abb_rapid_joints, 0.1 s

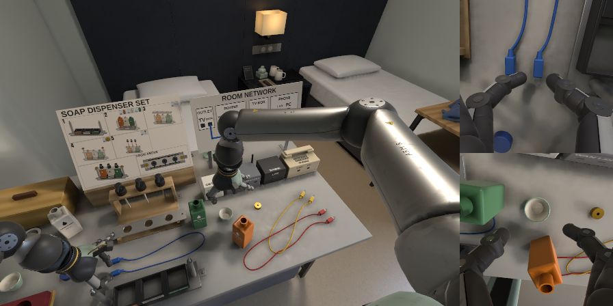R joints 86 33 -99 95 -73 -11 -131, 565 -158 926, 13 2 -99, 20 -98 0, 63, tips 0 -41 145, 23 103 129, 0 39 147, -23 98 133. L joints 51 55 -73 99 -64 -14 125, 487 248 824, 9 -25 -96, -100 -5 -8, 22, tips 0 21 145, 23 -102 130, 0 -19 147, -23 -102 130. Torso joints 808. Base. Camera 135 -26 1541, 69 -24 -68, -33 -95 0
T_ROB_R: MoveAbsJ [85.6,33.4,-99.4,94.6,-73.5,-10.5,-131.1], vmax, fine, tool0;
T_ROB_R: g_MoveTo 62.6;
T_ROB_R: Set_thumb [0.0,-41.1,145.0];
T_ROB_R: Set_index [23.0,102.8,129.1];
T_ROB_R: Set_middle [0.0,39.2,146.9];
T_ROB_R: Set_ring [-23.0,97.7,133.4];
T_ROB_L: MoveAbsJ [50.8,55.4,-72.5,99.0,-63.7,-14.4,125.5], vmax, fine, tool0;
T_ROB_L: g_MoveTo 22.0;
T_ROB_L: Set_thumb [0.0,20.7,144.7];
T_ROB_L: Set_index [23.0,-101.7,130.1];
T_ROB_L: Set_middle [0.0,-19.1,146.6];
T_ROB_L: Set_ring [-23.0,-101.7,130.1];
Set_torso [808.4];
Set_base [0.0,0.0,0.0];

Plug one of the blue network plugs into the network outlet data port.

T_ROB_R: Set_thumb [0.0,-41.2,145.0];
T_ROB_R: Set_index [23.0,102.7,129.2];
T_ROB_R: Set_middle [0.0,39.1,147.0];
T_ROB_R: Set_ring [-23.0,102.3,128.8];
T_ROB_L: MoveAbsJ [50.2,55.3,-72.7,98.5,-63.0,-14.6,124.9], vmax, fine, tool0;
T_ROB_L: g_MoveTo 22.2;
T_ROB_L: Set_thumb [0.0,21.5,144.7];
T_ROB_L: Set_index [23.0,-102.9,129.3];
T_ROB_L: Set_middle [0.0,-18.7,146.7];
T_ROB_L: Set_ring [-23.0,-102.9,129.3];
Set_base [0.1,-0.1,0.0];
